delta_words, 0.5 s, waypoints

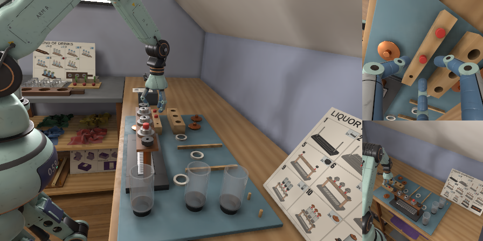R -88 350 904, 0 100 -1, 98 0 20, 48, tips 0 -32 146, 27 16 146, -28 16 147. Base. Camera 449, 3 41 91, 100 -7 0

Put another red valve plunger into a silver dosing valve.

R down 13 tipaway 0 open 1t500500500i500500500m499500499 B500500500
